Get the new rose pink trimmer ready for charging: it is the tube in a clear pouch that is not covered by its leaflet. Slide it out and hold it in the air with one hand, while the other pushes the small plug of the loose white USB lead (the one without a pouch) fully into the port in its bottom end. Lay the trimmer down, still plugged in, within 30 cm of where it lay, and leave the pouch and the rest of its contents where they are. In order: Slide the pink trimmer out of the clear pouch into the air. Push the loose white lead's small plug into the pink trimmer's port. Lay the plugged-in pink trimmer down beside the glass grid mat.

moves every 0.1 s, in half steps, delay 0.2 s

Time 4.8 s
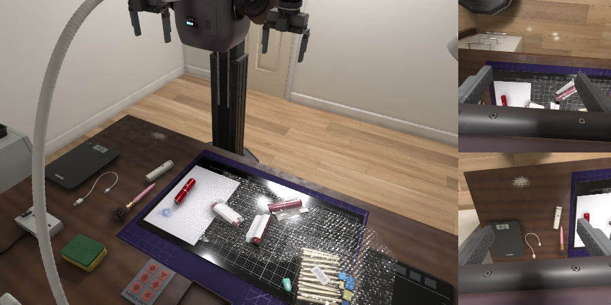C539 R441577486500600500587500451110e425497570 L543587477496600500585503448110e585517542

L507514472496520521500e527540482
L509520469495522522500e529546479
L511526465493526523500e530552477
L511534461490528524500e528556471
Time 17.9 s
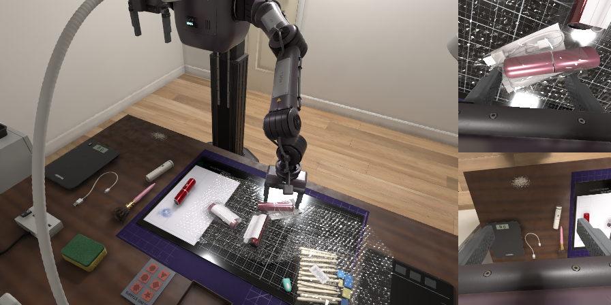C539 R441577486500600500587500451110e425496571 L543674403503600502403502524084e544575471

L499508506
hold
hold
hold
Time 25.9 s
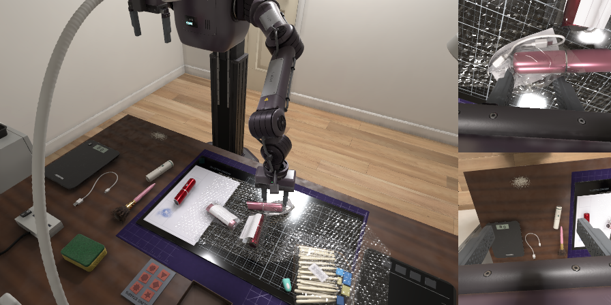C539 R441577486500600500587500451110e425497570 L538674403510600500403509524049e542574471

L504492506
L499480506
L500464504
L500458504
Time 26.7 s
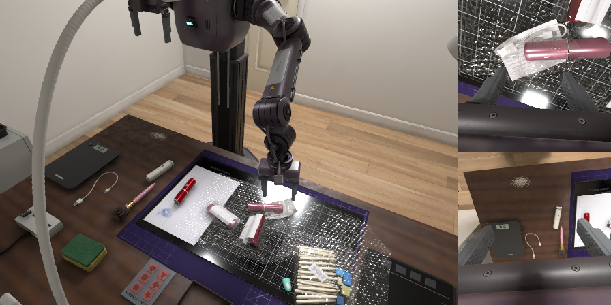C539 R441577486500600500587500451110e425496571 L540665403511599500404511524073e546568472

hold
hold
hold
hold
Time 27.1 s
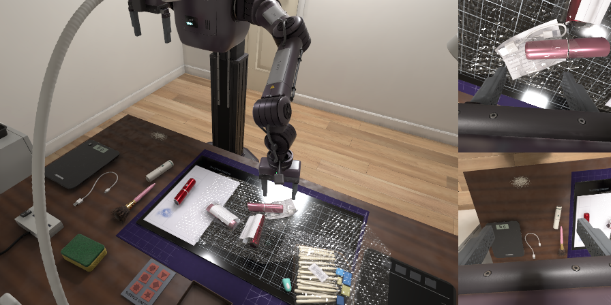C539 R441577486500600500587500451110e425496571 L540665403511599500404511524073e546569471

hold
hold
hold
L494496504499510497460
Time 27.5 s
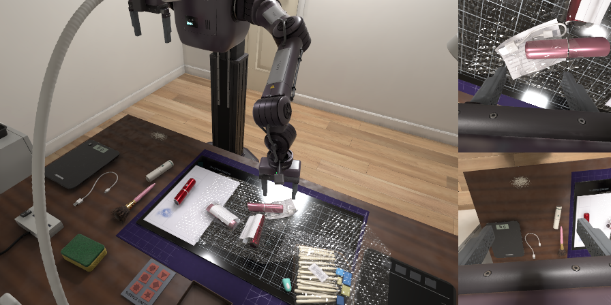C539 R441577486500600500587500451110e425496571 L540665403511599500404511524073e546568472

L485496504501524494460
L477496502500536491460
L473496500502546487500
L473494500503550486471
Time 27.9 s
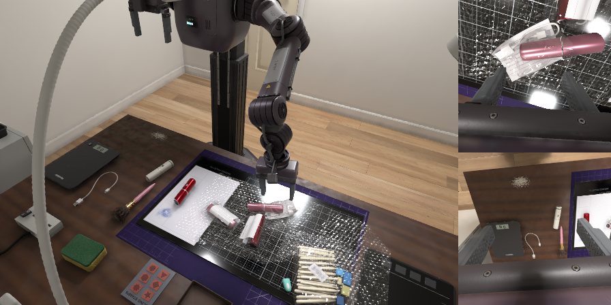C539 R441577486500600500587500451110e425496571 L538665403514599499408513536068e545568471

L471496499503550486500
L471498499504548484500
L473498500506548483500
L471498499506548483500e456514494
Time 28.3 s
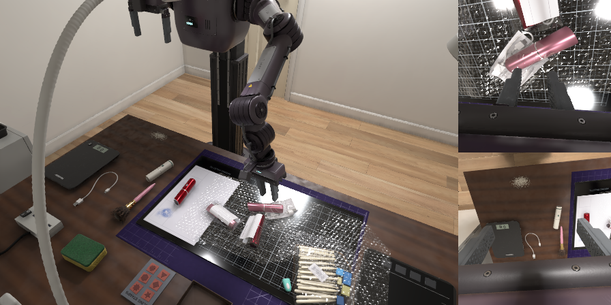C539 R441577486500600500587500451110e425496571 L531665401525597494433522571032e537566470

L471500499508548484500e457520496
L472504502511548483500e450522497
L471504499510548480500e444518501
L471504499510546480500e443520503
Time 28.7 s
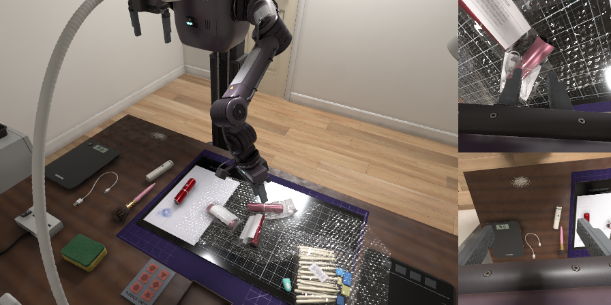C539 R441577486500600500587500451110e425496571 L525665400534594489467522592032e529568469

L473504500512544481500e444524505
L479502501510536485500e453524505
L485502504508524488500e460520509
L494500504505512494500e472518506
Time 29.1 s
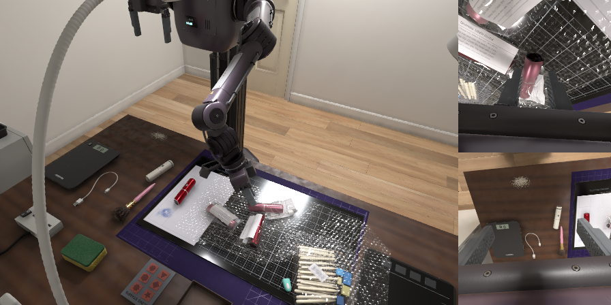C539 R441577486500600500587500451110e425496570 L519667399542589485502516599032e519571470

L496496503501504498500
hold
hold
L502498505
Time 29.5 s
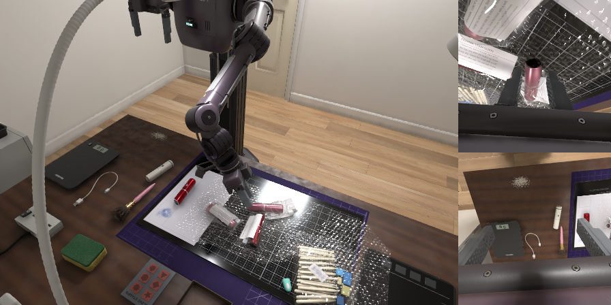C539 R441577486500600500587500451110e425497571 L518667399544588484508514599032e517572470

hold
L502500505
L503504504
L505508503
L508512502
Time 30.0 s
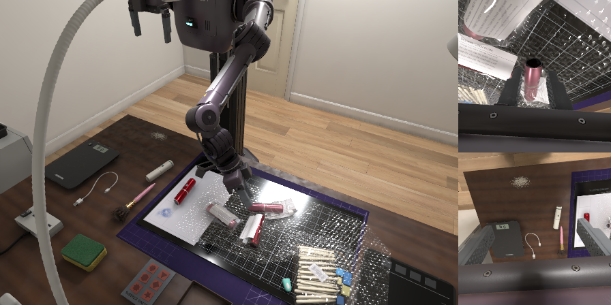C539 R441577486500600500587500451110e425497571 L518667399544588484508514599032e517573470

L509516500
L509516500
L506514501
L507510504e488526510
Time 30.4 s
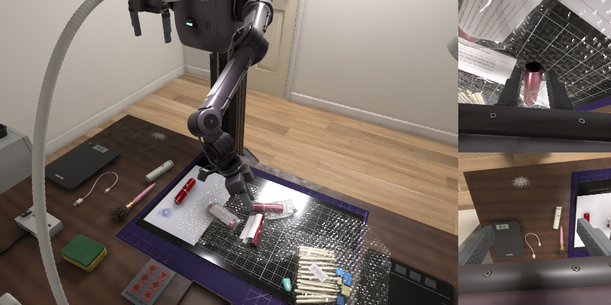C539 R441577486500600500587500451110e425497571 L520671398544588484507514599032e516576471

L504504504e491522509
Le493514505
L502498505500502500500
hold
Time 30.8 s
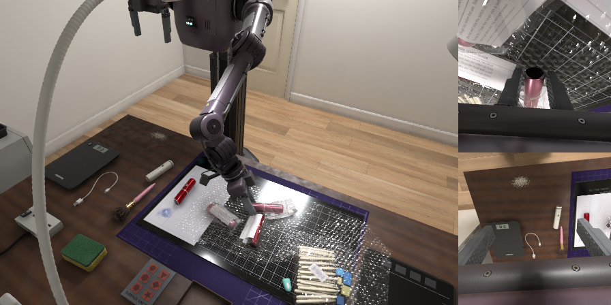C539 R441577486500600500587500451110e425497571 L521673397544588484507514599032e514580471

hold
L502498505500500500468
hold
hold
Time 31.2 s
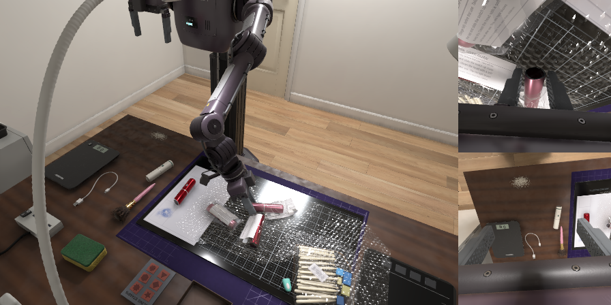C539 R441577486500600500587500451110e425497571 L521673397544589484508513599032e515580471

hold
hold
hold
hold
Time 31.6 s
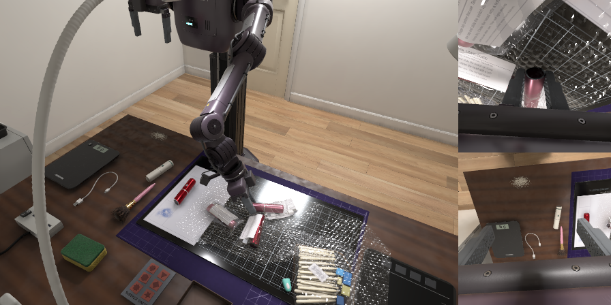C539 R441577486500600500587500451110e425497571 L521673397544589484508513599025e514580471

hold
L497498505
L495496506
L489496508
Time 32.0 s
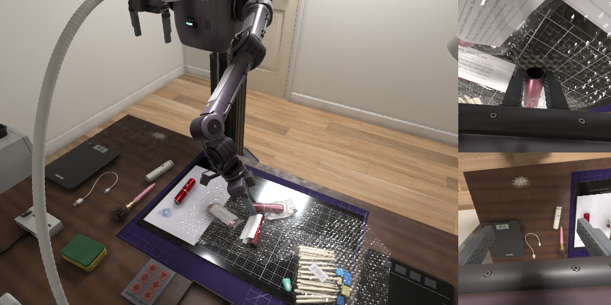C539 R441577486500600500587500451110e425497571 L521673397544589484508513599025e514580471

L487496509
L484496510498502499500
L484496510
L487496509
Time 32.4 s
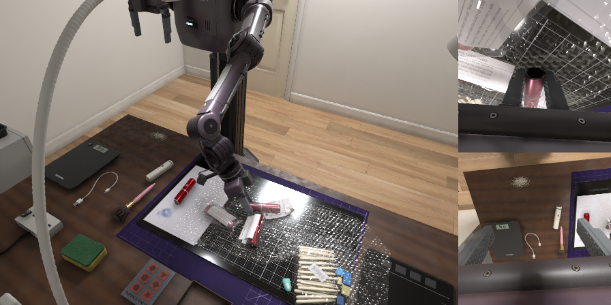C539 R441577486500600500587500451110e425497571 L518673398544588484509514599025e513580472

L492496507
L496496507
L499496506500502500500
hold
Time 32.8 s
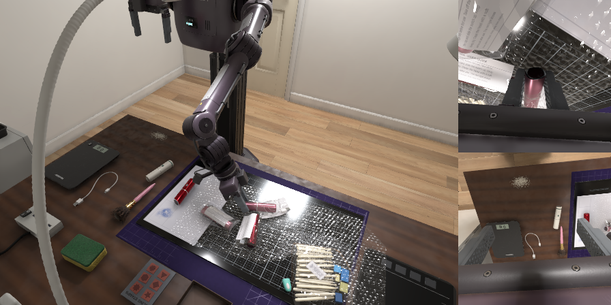C539 R441577486500600500587500451110e425497571 L515673398544588483509514599025e511580472

hold
hold
hold
L503496508
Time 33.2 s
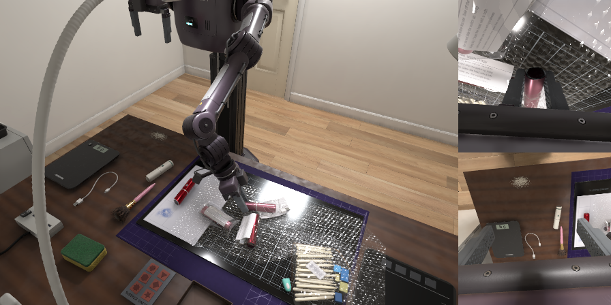C539 R441577486500600500587500451110e425497571 L515673398543588483510514599025e512580472

hold
hold
hold
hold
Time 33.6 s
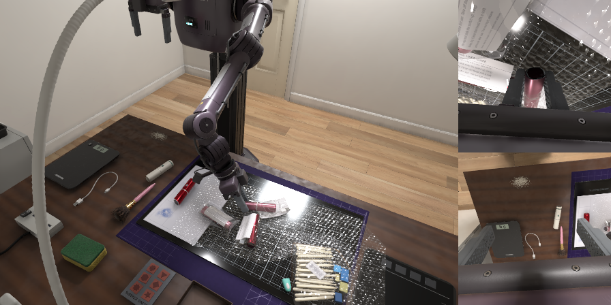C539 R441577486500600500587500451110e425497571 L515673398543588483510514598025e512579472

hold
L505498507
L511498505
L518498505500498500500
L525498504
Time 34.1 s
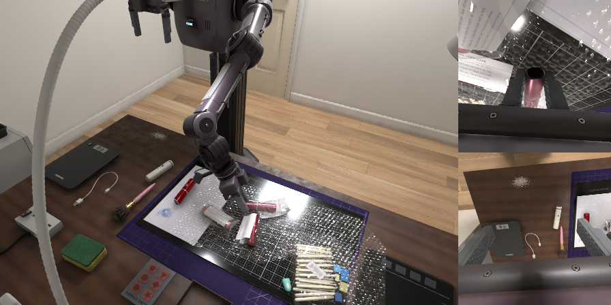C539 R441577486500600500587500451110e425497571 L516673399543588483510514599025e513579471

L527498505500498500500
L525498504
L521498504
L516498504
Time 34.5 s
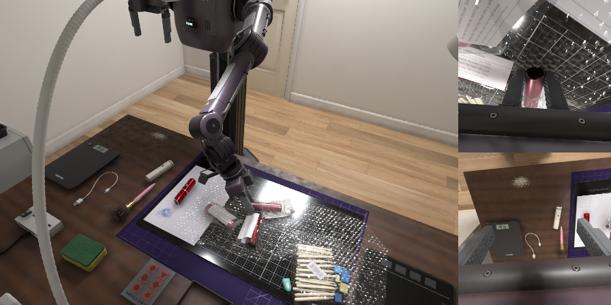C539 R441577486500600500587500451110e425497571 L521673398544589484509514599025e517578471

hold
hold
hold
hold
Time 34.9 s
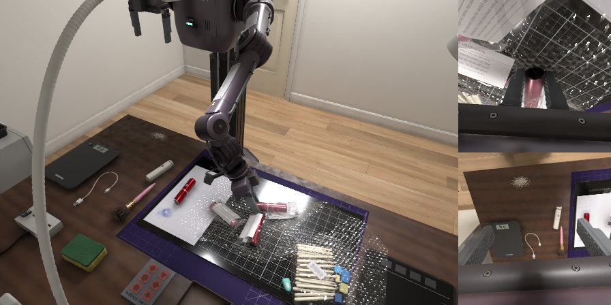C539 R441577486500600500587500451110e425497571 L524673398544589484509514599025e519577470

hold
hold
L502494505499498502500
L500492504500498504500
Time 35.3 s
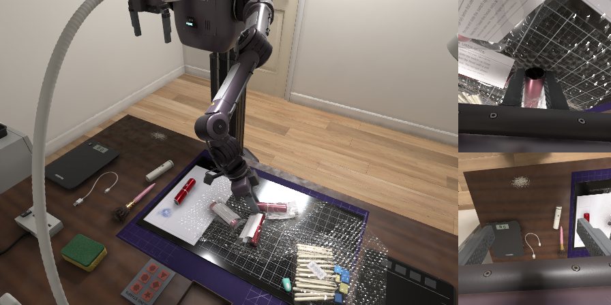C539 R441577486500600500587500451110e425497571 L524673398544589484509514599025e519577470

L497490505500500504500
L493488505500500504500
L486490506
L481496506
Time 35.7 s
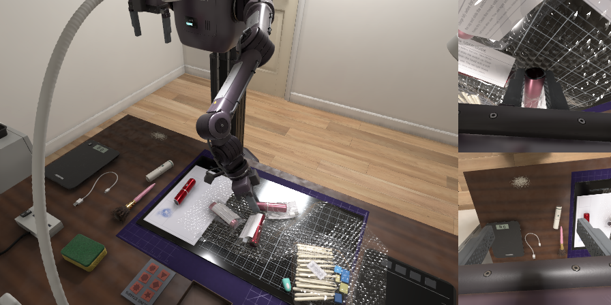C539 R441577486500600500587500451110e425497571 L523673398542590484508514599025e521576470

L483498507
L490496506
L495496506
hold
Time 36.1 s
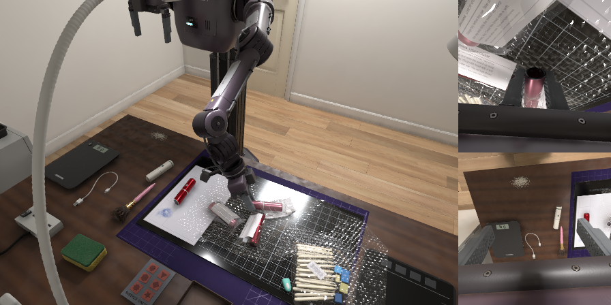C539 R441577486500600500587500451110e425497571 L520672399541590485507514599025e519576470

L500496504
hold
hold
hold
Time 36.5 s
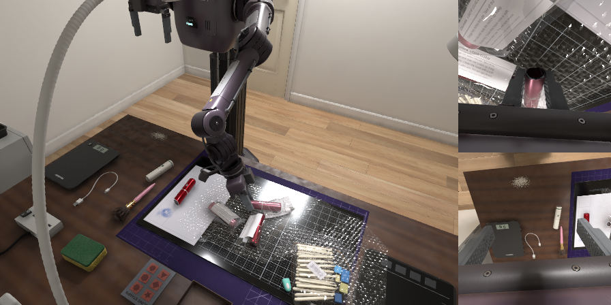C539 R441577486500600500587500451110e425497571 L519672398540590484507514599025e518576470

hold
L504492504500500504500
L511488505500500509500
L519484503500498513500
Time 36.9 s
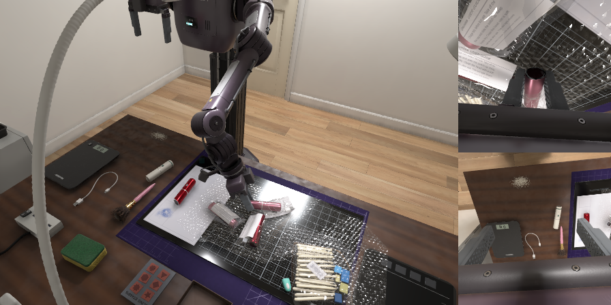C539 R441577486500600500587500451110e425497571 L519672399540590485507514599025e520575470

L521482502501498516500
L524484501502498514500
L524484501501496512500
L525486499500496509500
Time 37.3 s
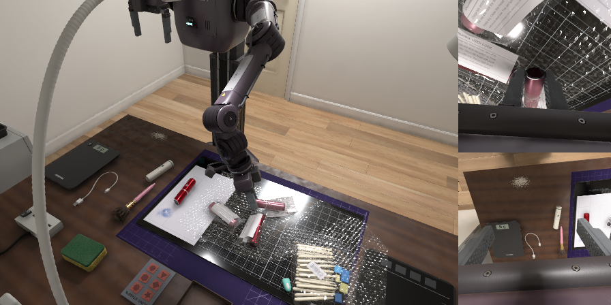C539 R441577486500600500587500451110e425497571 L523669398530594485505514599025e531570469

L525488499500496509500
L521490502501496507500
L517492502500498504500
hold
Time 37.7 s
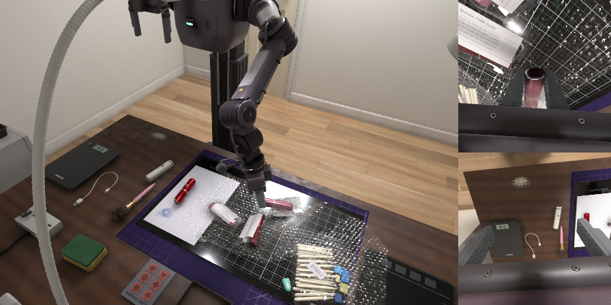C539 R441577486500600500587500451110e425497571 L529667397524596487501514599025e538568470

hold
hold
L500496504
hold
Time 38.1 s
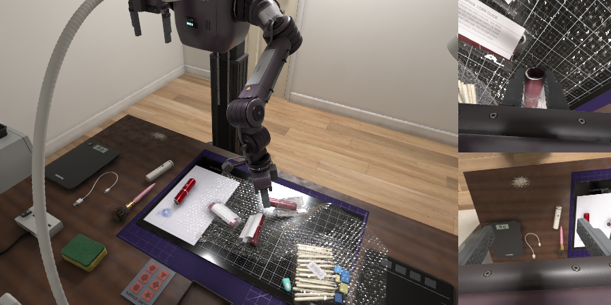C539 R441577486500600500587500451110e425497571 L530667397523597487500514599025e539568470

L503494504499498502500
L503490504500498509500
L503486504501496516500
L505480503500494522500
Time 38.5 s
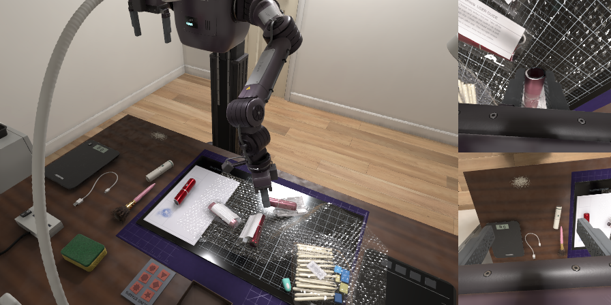C539 R441577486500600500587500451110e425497571 L530666397521597487499514599025e541567470

L506476501500494527500
L506476501499494529500
L507476504499494529500
L507476504499496529500
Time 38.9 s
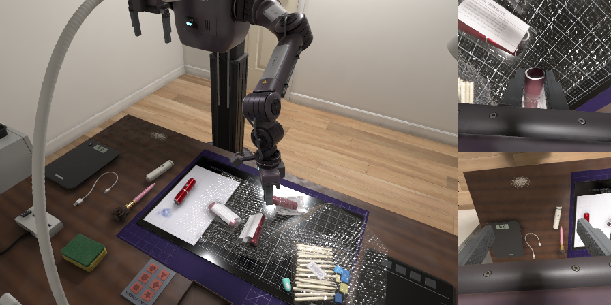C539 R441577486500600500587500451110e425497571 L532662397504599487493513599025e552566473

L510478503499496529500
L510478503499496529500
L512480504499496529500
L512480504497496528500
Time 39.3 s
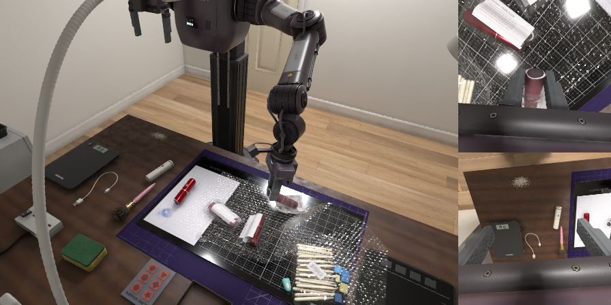C539 R441577486500600500587500451110e425497571 L534658397483598486486512598025e562565478

L509480504498496526500
L506482505498496521500
L504488502498498513500
L501494503499500506500
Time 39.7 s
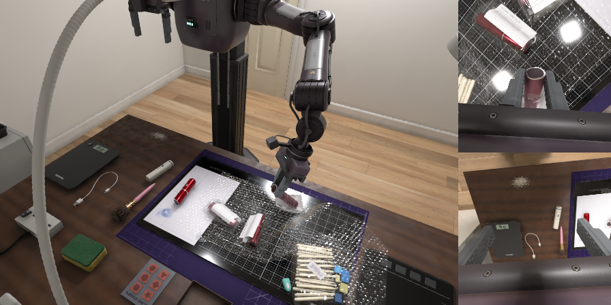C539 R441577486500600500587500451110e425497571 L536654397464592484481510598025e569567482

hold
hold
hold
hold
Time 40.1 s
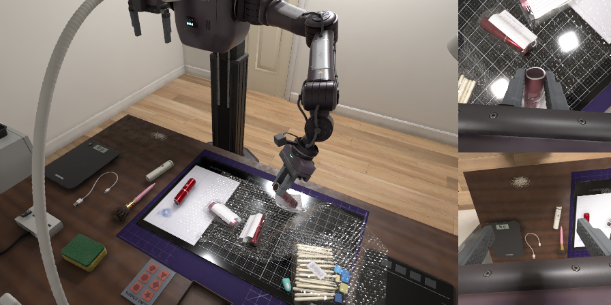C539 R441577486500600500587500451110e425497571 L536653397460590483480509598025e570567482

hold
hold
L499498502
hold
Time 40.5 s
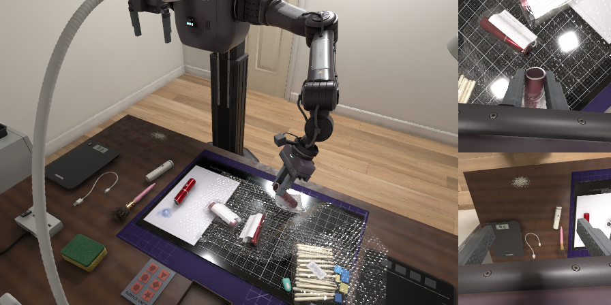C539 R441577486500600500587500451110e425497571 L536653397460590483480509598025e570567482

L498498504
hold
hold
hold
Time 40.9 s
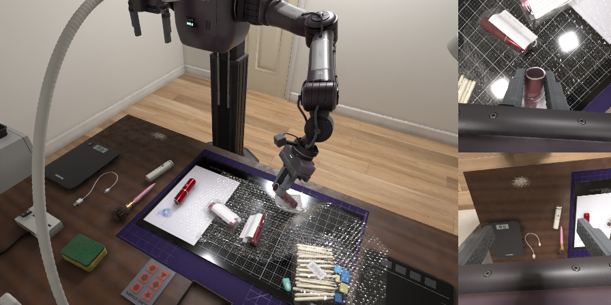C539 R441577486500600500587500451110e425497571 L536653397460590483480509598025e569567482

hold
L498492504499500502500
L498486504500500504500
L500480504500500509500
L501476503499498511500
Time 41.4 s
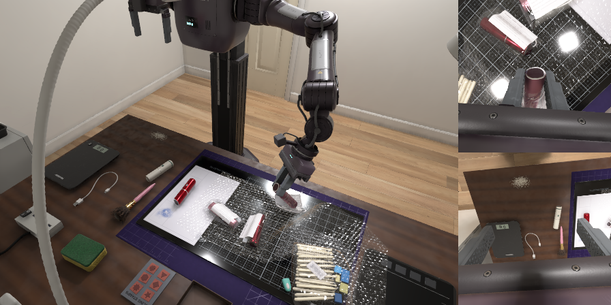C539 R441577486500600500587500451110e425497571 L536653397459590483480509598025e570567482

L498474504498500513500
L498474504498500513500
L498478504500500509500
L498484504499500506500
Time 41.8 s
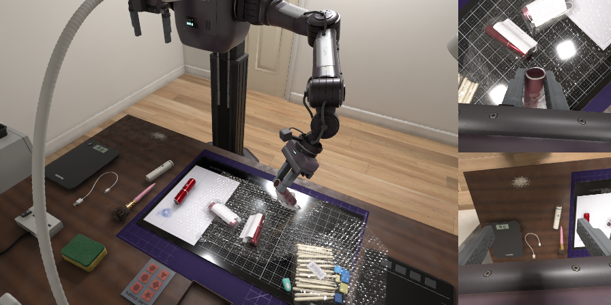C539 R441577486500600500587500451110e425497571 L536648397451586482479508597025e572566484

L498490504
hold
hold
hold
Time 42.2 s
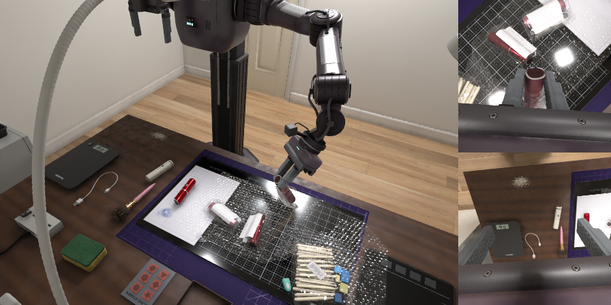C539 R441577486500600500587500451110e425497571 L536646397448584482479508597025e573566485

hold
L498506504501502494500
L496518504501504485500
L491528504501504476500
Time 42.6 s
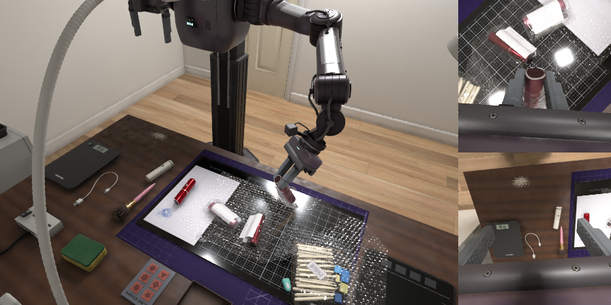C539 R441577486500600500587500451110e425497571 L536646397448584482479508597025e573566485

L491534504500506469500
L493534505502506465500
L492530507502506465500
L491528509504508466500
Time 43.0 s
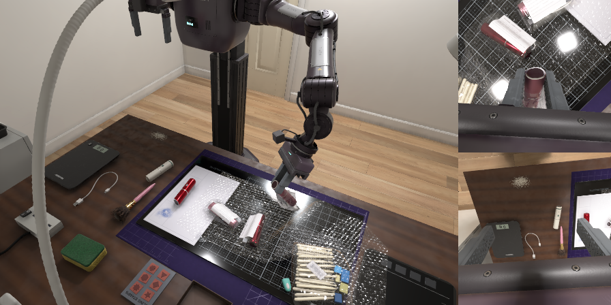C539 R441577486500600500587500451110e425497571 L535652397462591484484510598025e568566481

L493526510504508466500
L493524510502508465500
L491524509503508468500
L491522509503508468500
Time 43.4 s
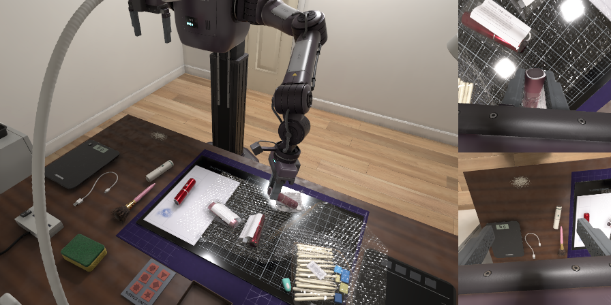C539 R441577486500600500587500451110e425497571 L533659398487598489492510599025e558565476

L491522509502508465500
L493520510503508468500
L494520508502506470500
L496516507501504476500
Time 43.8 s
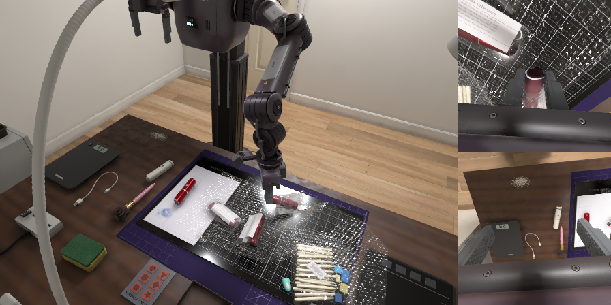C539 R441577486500600500587500451110e425497571 L532665399512599491501509600025e545567471

L498514508501504480500
L501512507499504484500
L503512508499502484500
L501510507499502484500
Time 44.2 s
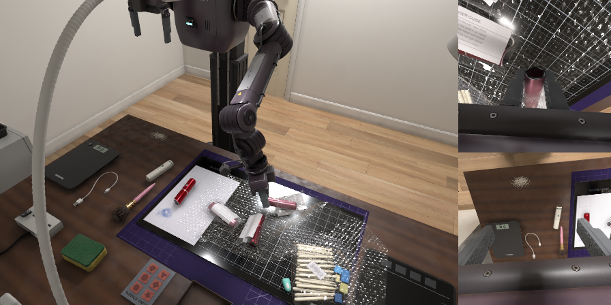C539 R441577486500600500587500451110e425497571 L530670400531595492507506600025e530572469

L498512508498502486500
L499508506499502488500
L501504507500502491500
hold
